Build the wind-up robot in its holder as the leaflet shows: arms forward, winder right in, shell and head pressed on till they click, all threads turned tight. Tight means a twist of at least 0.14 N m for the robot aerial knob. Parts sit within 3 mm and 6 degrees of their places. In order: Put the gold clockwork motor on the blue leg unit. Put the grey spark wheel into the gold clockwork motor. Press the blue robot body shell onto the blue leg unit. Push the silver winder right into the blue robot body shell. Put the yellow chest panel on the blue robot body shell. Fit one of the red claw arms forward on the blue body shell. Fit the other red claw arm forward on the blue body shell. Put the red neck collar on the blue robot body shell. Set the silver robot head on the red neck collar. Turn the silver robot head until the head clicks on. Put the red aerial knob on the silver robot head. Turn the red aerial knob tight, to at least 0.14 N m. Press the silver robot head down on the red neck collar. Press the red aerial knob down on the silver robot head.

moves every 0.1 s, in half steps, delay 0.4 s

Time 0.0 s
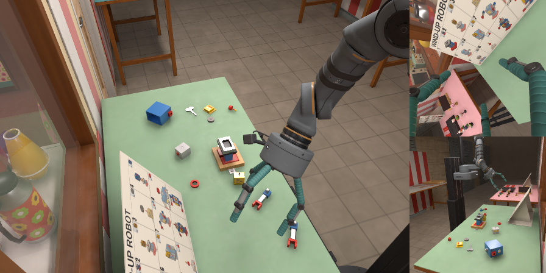C546 R523658338455576453475540588128e574550351

hold
B500497500
B500490500
B500480500
B500470500
B500461500
B500453500
B499446500
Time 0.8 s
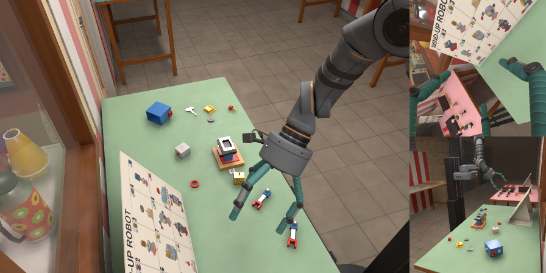C546 R522658341455576453475540588128e573550355

B499440500
B500436500
B500434500
B500432500
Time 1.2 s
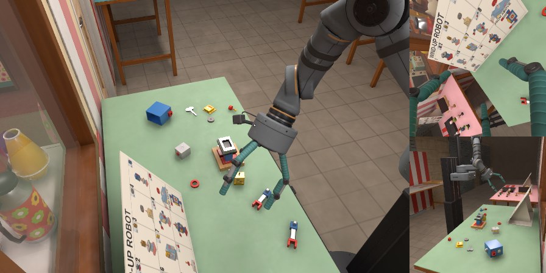C546 R517658360455576453475540588128e568550374

B500432500
B499434500
B499438500
B500442500
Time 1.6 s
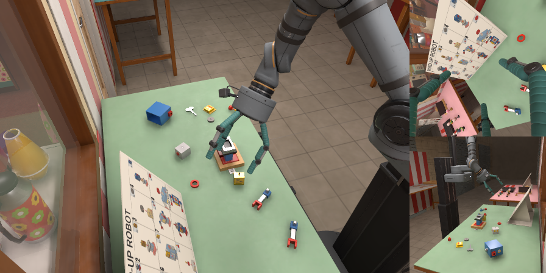C546 R509659388455576453475540588128e560550402

B500447500
B500454500
B500463500
B500472500
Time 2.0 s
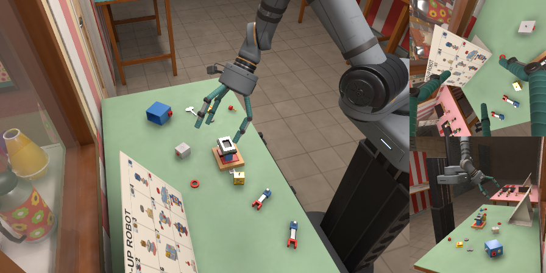C546 R501658415455576453475540588128e552550429

B500481500
B500491500
hold
hold
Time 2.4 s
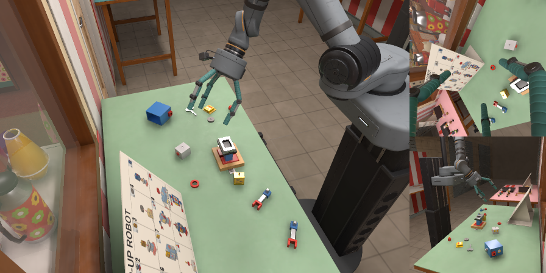C546 R496659432455576453475540588128e547550445

hold
hold
hold
hold
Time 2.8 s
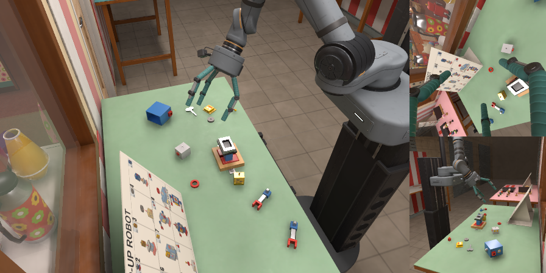C546 R496658434455576453475540588128e547550447

hold
R510508493499510489460
R519518488496522479460
R524524481496532471460
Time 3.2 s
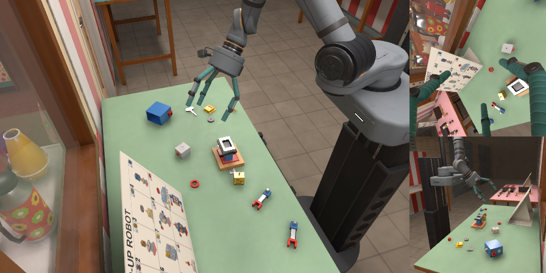C546 R496658434455576453475540588128e547550447

R528526479496542466460
R528526479496548466460
R525524483497550468460
R523522484498552470460
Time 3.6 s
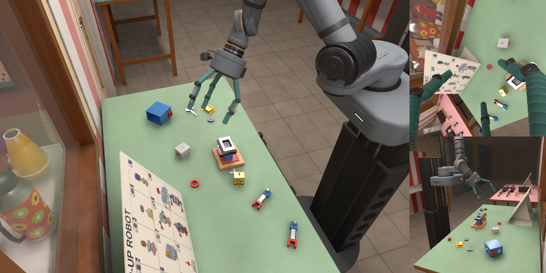C546 R499662431459581457494544589115e546549444

R523520484500554473464
R523520484500554478500
R523520484499556480500
R521520485496558484500
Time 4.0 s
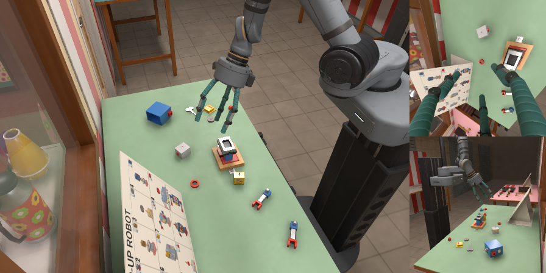C546 R504667427466589469539543581080e546546436

R520520486496558488500
R520520486495558491500
R521518485492558493500
R521520485489558496500
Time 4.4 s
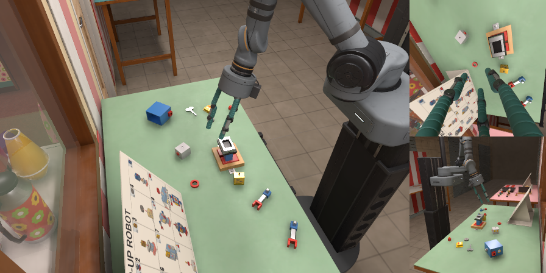C546 R509671424469593481575536555053e547546427

R520520487487558500500
R520520486485558501500
R520520486484558504500
R521522485483556502500
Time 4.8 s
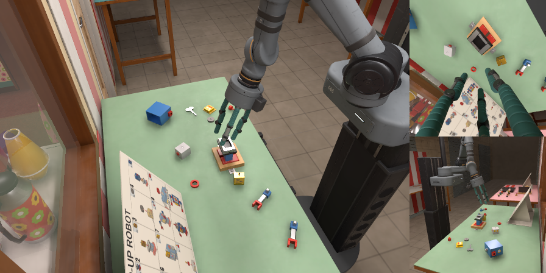C546 R513675421468594489592534520053e549548422

R523522484483556502500e515522486
R521522485483556502500e510522484
R523524484482556500500e500526487
R525530483480556501500
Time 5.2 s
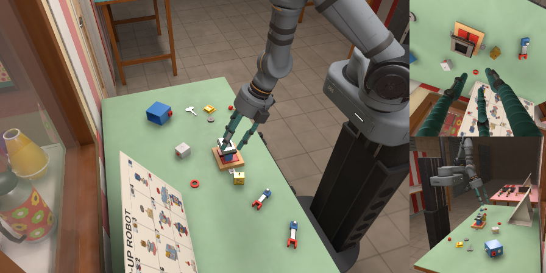C546 R518681417461592493589535470053e555554417

R524532481482556500500
R525536483484546499500
R519538484488534499500
R511538490494518501500
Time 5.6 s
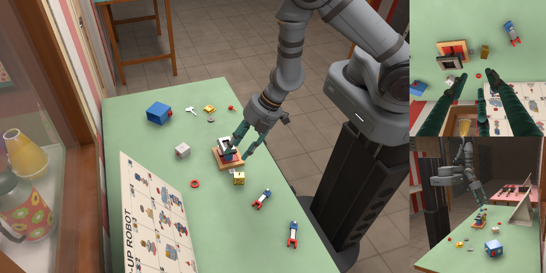C546 R523686414458591497566529431053e555560415

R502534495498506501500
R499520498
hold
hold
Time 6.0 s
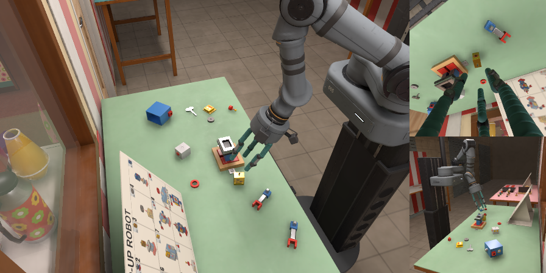C546 R527694411457591500545521413053e551569413

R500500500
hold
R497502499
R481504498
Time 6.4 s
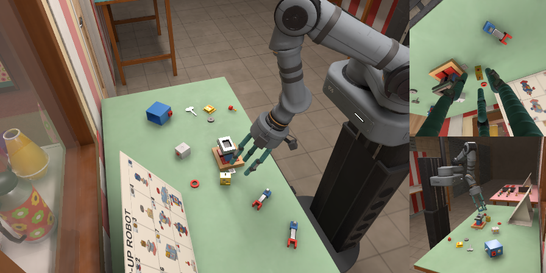C546 R526697410457590500544521413053e550571413

R463506498
R454508499e486504485
R453510499501502502500e487508484
R456508498
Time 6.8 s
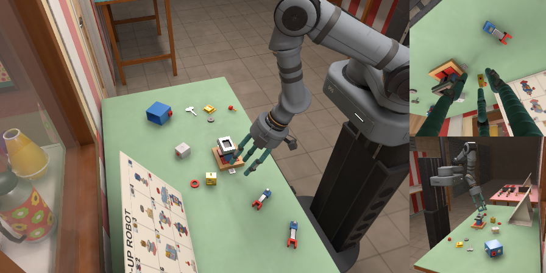C546 R525697410457590500544521413053e549572412

R461508498
R473504500500502500500
R489502501
hold
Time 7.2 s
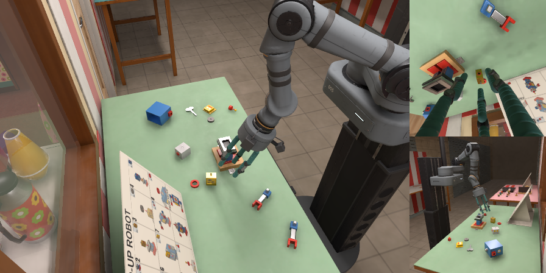C546 R515699410457590501544522413053e545573409

hold
hold
hold
R490486498500500513500
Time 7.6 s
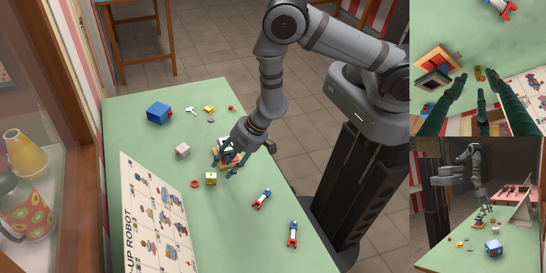C546 R511700410457590501543522412053e543574408

R481474498500500527500
R477476498502500535500
R470488499502500535500
R473508500500500522500
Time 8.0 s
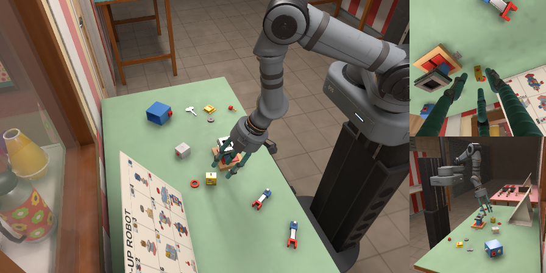C546 R510699410454589501542523412053e544574408

R480522501500500509500
R489518501
hold
hold
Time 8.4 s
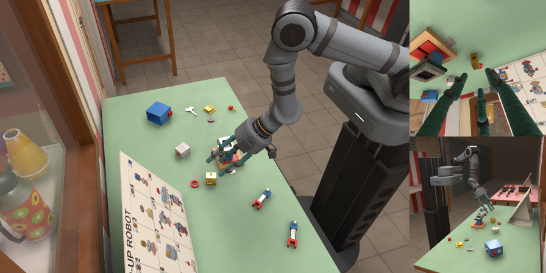C546 R505696410435576502536533413053e548581409

hold
R496516502
R490532503
R487538502
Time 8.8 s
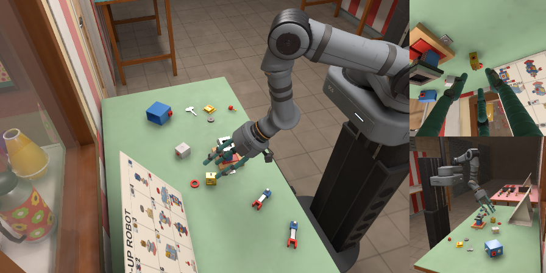C546 R504699410435576502536533413053e547584409

R487538500
R485538501
R487536500
R492528502
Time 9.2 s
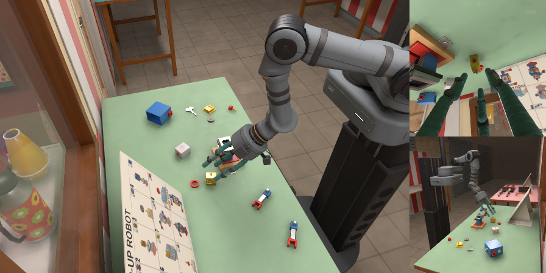C546 R502704410435576502536533413053e545589410

R496516500
Re507506496
hold
R500498500
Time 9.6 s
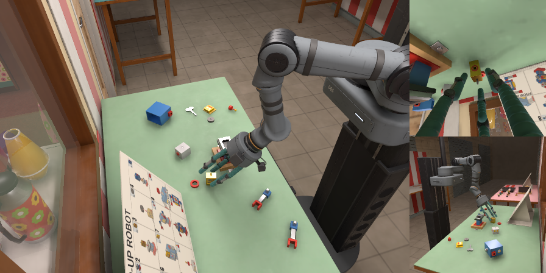C546 R499711410435576502536533413053e542595410

R498500501500500500460
R498500501500500500460
R500500500500500500460
R502500499500500500460
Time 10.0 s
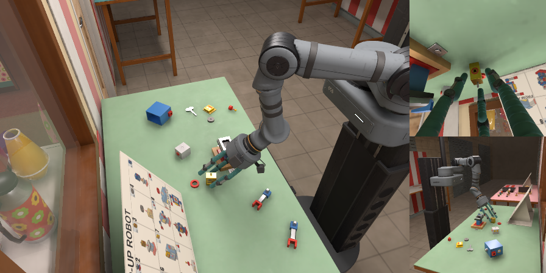C546 R499712410435576502536533413053e543597409

R502500499500500500462
R500500500
hold
hold
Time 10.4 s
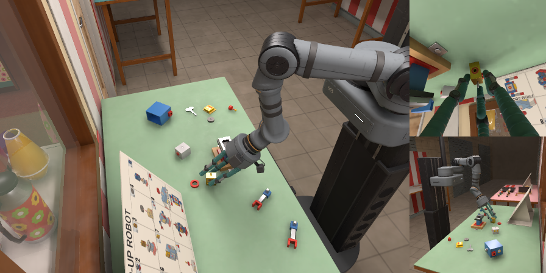C546 R499712410435576502536533413034e543597409

hold
hold
R500484500
R501464502500496500500
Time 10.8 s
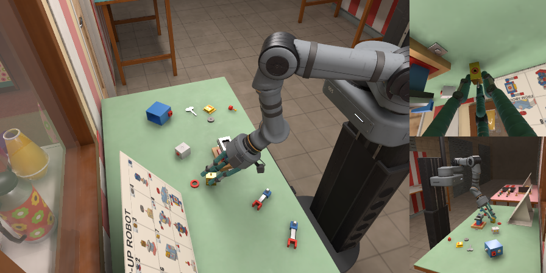C546 R499712410435576502536533413029e543597409

R502442504500480500500
R503428505498462501500
R504424507498450501500e532426576
R504430507498444501500
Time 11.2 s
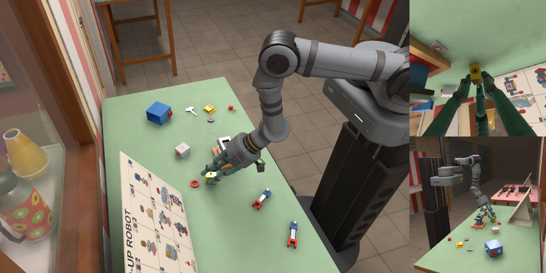C546 R499709410435576501537533413028e543594410

R505438509500444500500
R506448508500448500500
R505452509498450501500
R508454512498450501500
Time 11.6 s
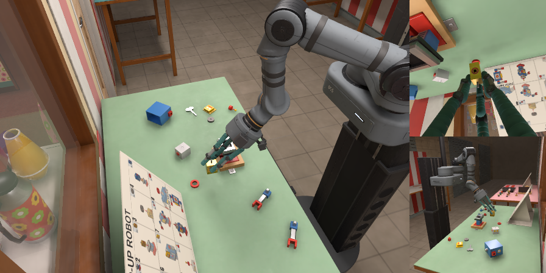C546 R500693411438576480563534430029e548578424

R510454515498450501500e484466548
R512456519498448501500e481468543
R514458524500446500500
R517462529499444498500
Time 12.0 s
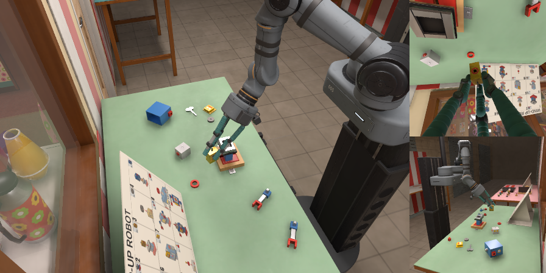C546 R502682413449576459584534458029e547568436

R523468540497442499500
R528480546497440499500
R533496553498440501500
R535512556500440500500
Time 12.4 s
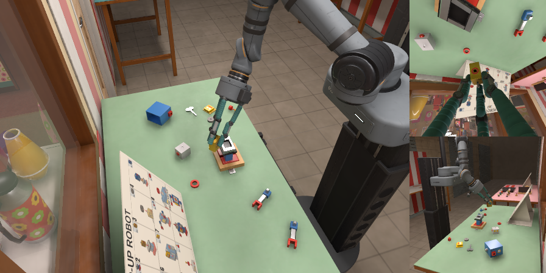C546 R505673418469577444594534494028e543561444

R533532555500442500500
R529550548500444500500
R518562531500460500500
R508566516502480499500
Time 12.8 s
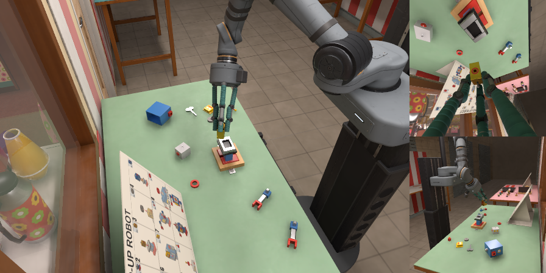C546 R512671429497576435587533536029e535564456

R505556504
R503540501
R500520500
hold
